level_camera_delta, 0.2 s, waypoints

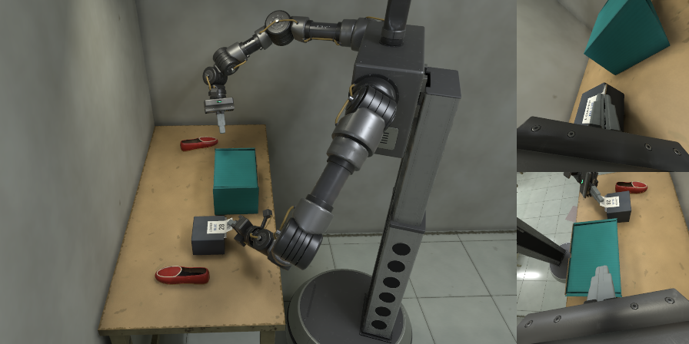R -132 910 1458, 14 79 -60, -97 0 -22, 0. L -82 1067 1105, -58 32 75, 50 87 1, 0. Base. Camera 1158, 0 61 80, 100 -1 0

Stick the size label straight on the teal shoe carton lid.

R500500500500501500501 L506472500500500500499 B500500500
